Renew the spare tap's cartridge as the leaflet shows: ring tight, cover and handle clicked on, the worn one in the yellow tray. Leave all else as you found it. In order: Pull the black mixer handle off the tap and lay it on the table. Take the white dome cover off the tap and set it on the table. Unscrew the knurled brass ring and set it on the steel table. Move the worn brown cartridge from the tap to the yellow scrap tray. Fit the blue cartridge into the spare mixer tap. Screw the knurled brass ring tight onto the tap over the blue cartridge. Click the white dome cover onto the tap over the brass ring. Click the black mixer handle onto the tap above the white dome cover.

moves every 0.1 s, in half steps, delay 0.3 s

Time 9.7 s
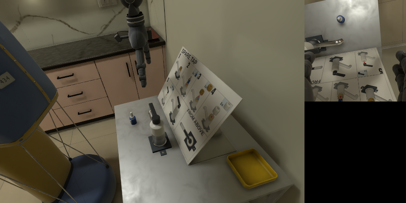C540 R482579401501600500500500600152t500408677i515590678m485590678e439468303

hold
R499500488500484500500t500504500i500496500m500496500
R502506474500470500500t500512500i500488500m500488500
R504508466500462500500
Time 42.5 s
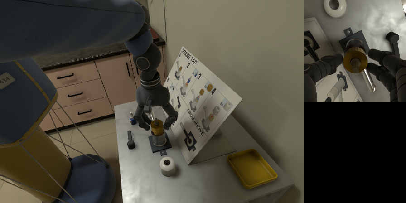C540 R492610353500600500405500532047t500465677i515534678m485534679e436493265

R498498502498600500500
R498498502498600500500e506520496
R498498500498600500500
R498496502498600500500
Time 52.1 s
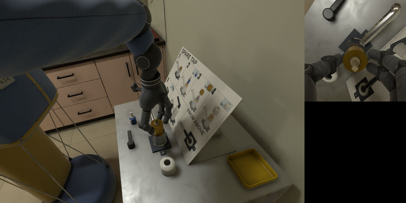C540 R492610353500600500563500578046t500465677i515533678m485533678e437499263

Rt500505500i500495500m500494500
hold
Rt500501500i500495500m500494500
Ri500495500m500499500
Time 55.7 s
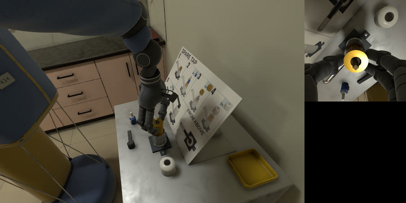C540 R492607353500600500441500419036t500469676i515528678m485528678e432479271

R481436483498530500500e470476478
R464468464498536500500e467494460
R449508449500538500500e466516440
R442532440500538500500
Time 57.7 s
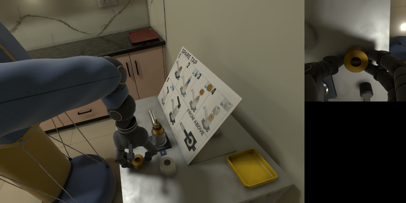C540 R471633331500600500400500493036t500469676i515528678m485528678e424503245

Rt500499500i500499500m500499500
R498494502t500498500i500501500m500501500
R498490502t500497500i500503500m500503500
R498472502t500497500i500504500m500504500
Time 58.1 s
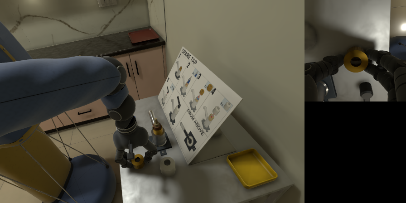C540 R472633331500600501400500493037t500469676i515529678m485528678e424503245

R498450502500504500500i500504500m500504500
R498422502498524500500i500503500m500504500e480466495
R498406502498546500500i500502500e474458494
R503396508498558500500t500499500i500502500m500502500e476456500
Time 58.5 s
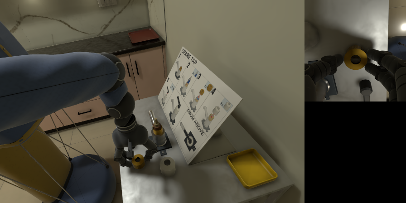C540 R472629331500600501400500493044t500465676i515532678m485531678e424502244

R511398515500562500500e484460507
R532416536498564502500e512464531
R552438557498564502500e532452564
R563456570498564502500e541448583
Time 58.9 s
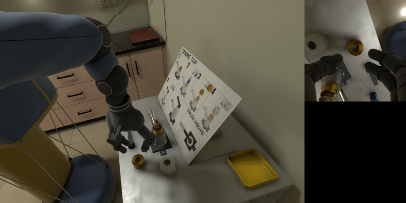C540 R472610332501600500404501526048t500464676i515535678m485535678e418493243

R565464572498564500500e545466579
R558488566500564498500e550498565
R548520553500562498500e549524547
R526546530500554498500
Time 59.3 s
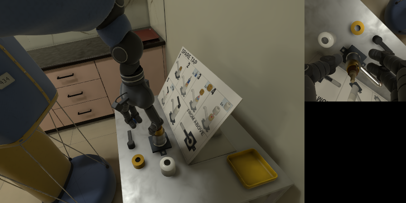C540 R483598344499600500427500568049t500464676i515535678m485535678e423483255

R509560511500544498500
R498554500500534498500
R496540500500524498500
R496518502500512498500
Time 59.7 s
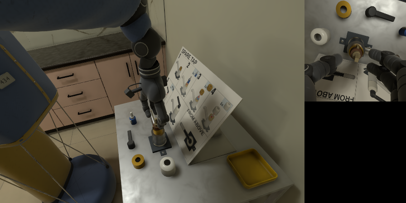C540 R492603352499600499461500592049t500464676i515535678m485535678e433485267

R496504502500504500500
hold
hold
R498498502t500504500i500496500m500496500
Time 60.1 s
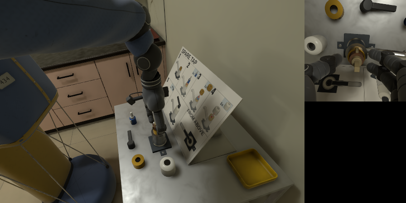C540 R492611352500600500475500597049t500464676i515535678m485535678e436491266

Ri500495500m500495500
Rt500504500m500495500
Rt500504500i500495500m500495500
Rt500504500i500496500m500495500
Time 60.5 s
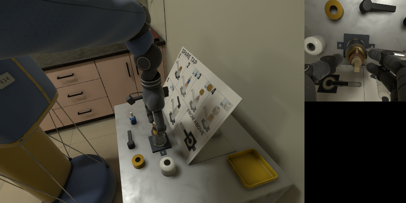C540 R492611352500600500476500597046t500465676i515534678m485533678e436492266

Rt500504500i500496500m500495500
Rt500504500i500496500m500495500
Rt500504500i500496500m500495500
Rt500504500i500496500m500495500
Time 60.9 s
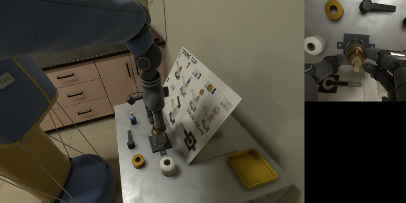C540 R492611352500600500475500597035t500470676i515528678m485527678e436492266

Rt500504500i500496500m500495500
Rt500504500i500496500m500495500
Rt500504500i500496500m500495500
Rt500499500i500496500m500499500
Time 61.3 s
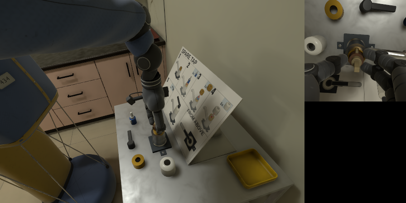C540 R492611352500600500475500597025t500475676i515524678m485522678e436492266

Rt500501500i500499500m500498499
Rt500506498i500497499m500495498
Rt500512496i500494498m500491497
R498496502t500510496m500492497
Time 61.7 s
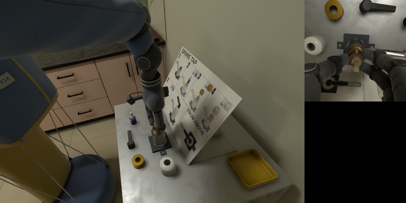C540 R492610353500600500475500597022t500476677i515521678m485519679e436492266

R498484502t500509497i500493497m500491497
R498470502e492486499
R498462502i500492497e490480499
R498460500e490482497
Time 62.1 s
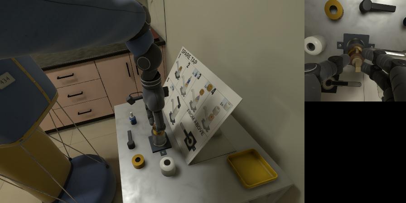C540 R492610353500600500475500597019t500479676i515521678m485519678e436492266

R511452483e483482489
R525448460e479484481
R540466433e478496471
R552488414e482508469
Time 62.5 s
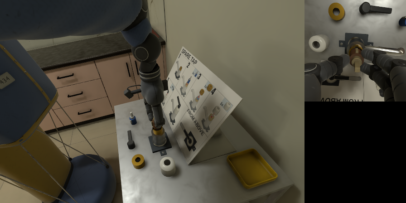C540 R492603352500600500475500597018t500479676i515520678m485518678e434487266

R558504406e486516469
R560504406t500510497m500491497e490514475
R558504406t500511496i500491497m500490496e493514478
R558504406t500512495i500490496m500489496e497516484
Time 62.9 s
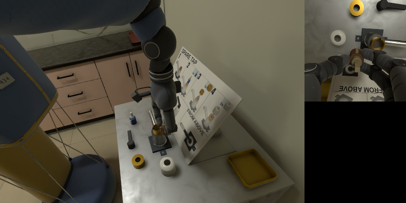C540 R502597336500600500475500597018t500479676i515520678m485518678e429486261

R564506412e504518494
R573508417t500512496i500490497e515516509
R586512436e532520530
R597516458e547524549
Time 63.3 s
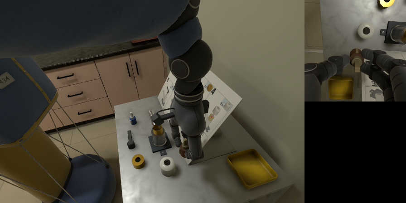C540 R515599316499600501475499597018t500479676i515520677m485518678e427488256

R603520487e565530574
R607520513e574538591
R605522537e575542605
R599526548e574548613
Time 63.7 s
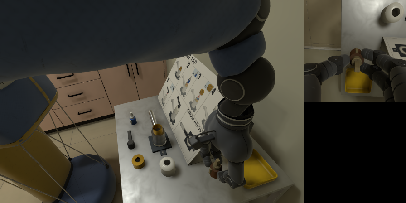C540 R534603303499600501475499597018t500479676i515520678m485518678e433492262

R587538550e567556612
R571548549500500496500
R543552537
R516544523
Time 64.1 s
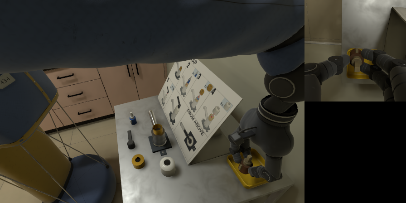C540 R556608310499600500475499597018t500479676i515520678m485518678e448499283

R501524512
R497506508
hold
hold
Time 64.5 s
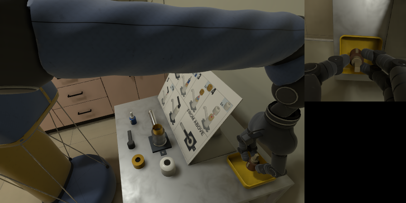C540 R564619316499600500476500597018t500479676i515520678m485518678e456509296

hold
hold
R496500502
R496502502
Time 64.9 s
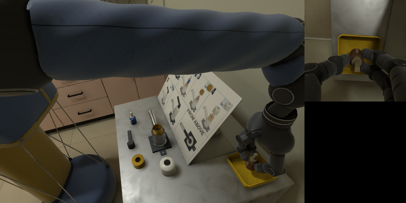C540 R564619316500600500475500597018t500479676i515520678m485518678e456509295

R498506504
R498508504
R498508504
R498506502
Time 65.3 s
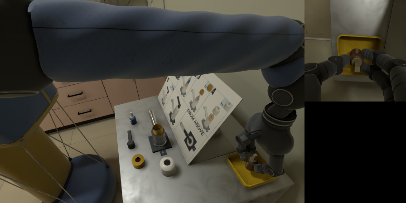C540 R564620316500600500475500597018t500479676i515520678m485518678e456510295

R498506504
R498506504
R498506504
R498508504
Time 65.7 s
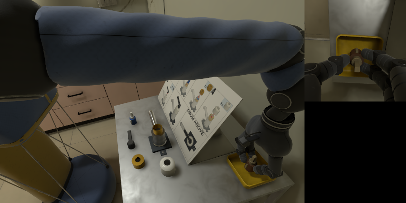C540 R564622317500600500475500597018t500479676i515520678m485518678e457511295

R498508504
R498508502
R498506502
R498508504
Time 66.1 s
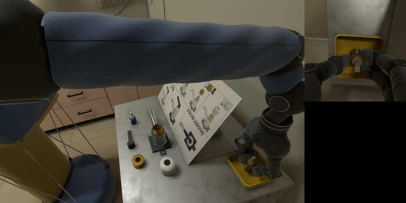C540 R565625317500600500475500597018t500479676i515520678m485518678e457513296

R498508504
R496508504
R496506502
R498506502
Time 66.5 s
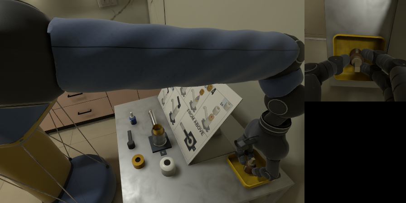C540 R565627317500600500475500597018t500479676i515520678m485518678e458514296

R498496502
hold
hold
hold
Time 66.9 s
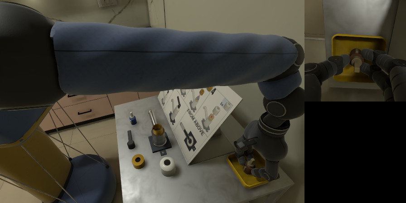C540 R565628318500600500475500597018t500479676i515520678m485518678e458515296

hold
hold
R496494500t500506498i500495499m500495499
Rt500501500i500499500m500499500
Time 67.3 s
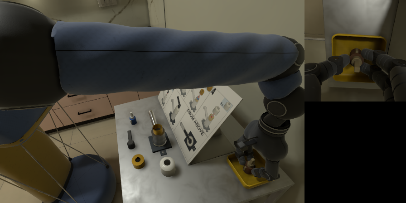C540 R565628318500600500475500597018t500479676i515520678m485518678e458515296

Rt500498500i500501500m500501500
R498492502t500497500i500503500m500503500
R498472502t500496499i500504499m500504499
R496446502t500494500i500507500m500509500
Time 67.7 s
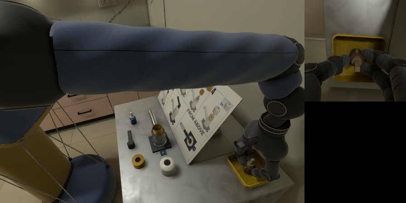C540 R565628317500600500475500597019t500478677i515521678m485518678e458515296

R494418500
R487406491
R468420466
R442448442
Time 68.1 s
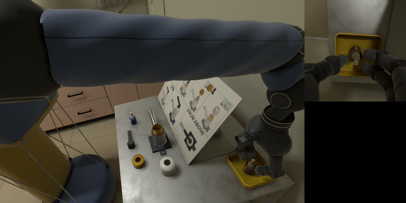C540 R565621317501600500475500597030t500472676i515526678m485524678e457512296

R421472433e452468409
R410482442e446472405
R399486461e442478406
R392486473e438484408
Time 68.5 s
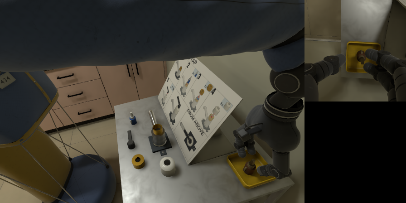C540 R557607309501600500476500597035t500470676i515528678m485528678e451502286

R391486485e438488416
R389488495e441492424
R393490513500494502500e448494439
R394492531500488504500e457496453
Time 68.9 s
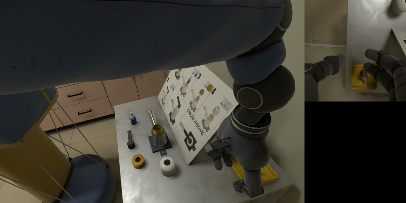C540 R536604300501600500475500597035t500470676i515528678m485528678e436495264

R401494551500482504500e468496468
R410492564500478502500e481492483
R415496576500476502500e490494493
R421494579500478502500e498492502
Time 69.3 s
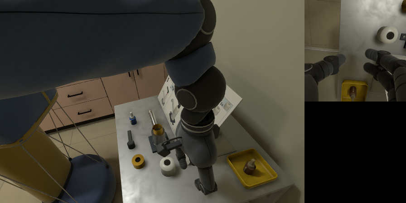C540 R513603304501600500470501595035t500470676i515528678m485528678e423492249

R421496583502478504500e503494508
R423496583502476504500e505492510
R425498585500476502500e511492517
R430496589500478502500e518490523
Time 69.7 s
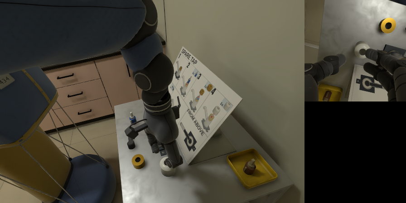C540 R496602319502600499455502589035t500470676i515528678m485528678e419489246

R434498593502478502500e522492529
R440500596502478502500e529492540
R446502600500478502500e537492550
R453502603500476502500e542492559
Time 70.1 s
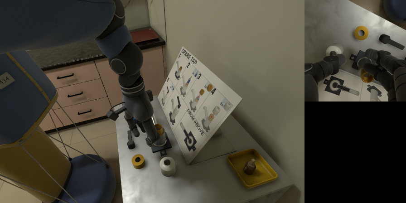C540 R481602336501600499441501580035t500470676i515528678m485528678e421486250

R459504605502476502500e544494567
R465506607502478502500e545494571
R467510606502478502500e547498575
R470518598502478502500e545506573
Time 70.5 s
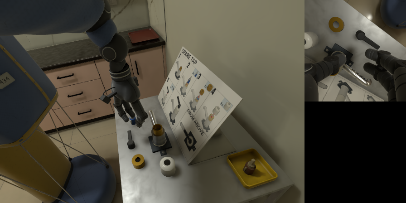C540 R470603357501600499428501569035t500470676i515528678m485528678e428483261

R475526580502484500500
R483532553502490500500
R490532527502494500500
R495528510
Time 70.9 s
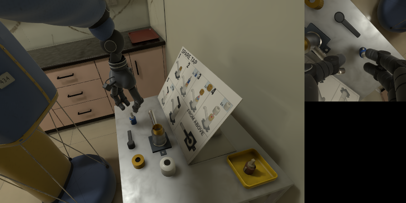C540 R464606378500600499418500557035t500470676i515528678m485528678e438481279

R498516504
hold
hold
hold
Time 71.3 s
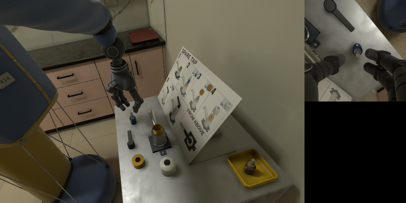C540 R462613383500600500416500554035t500470676i515528678m485528678e443485285

R496518504
R496540504
R496552504e519532511
R496546502
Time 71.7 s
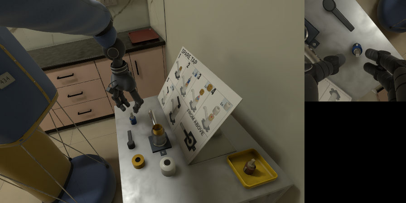C540 R462613383500600500416500554035t500470676i515528678m485528678e443485285

R496536502
R496526502
R498520502
R498518502
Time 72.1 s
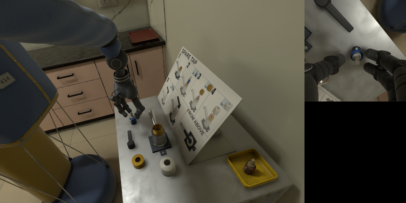C540 R462624384500600500416500554035t500470676i515528678m485528678e447491287

R498510502
hold
hold
Rt500504500i500496500m500495500
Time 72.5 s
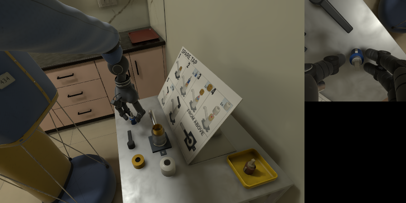C540 R462629384500600500416500554035t500470676i515528678m485528678e449495288

Rt500505500i500495500
Ri500495500m500495500
Rt500505500i500495500m500495500
Rt500505500i500495500m500495500
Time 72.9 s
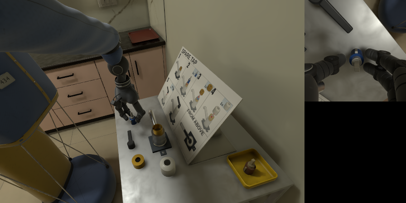C540 R462629384500600500416500554032t500472676i515527678m485526678e449495288

Ri500495500m500495500
Rt500499500i500495500m500499500
Rt500503499i500498499m500497499
Rt500509497i500495498m500493498
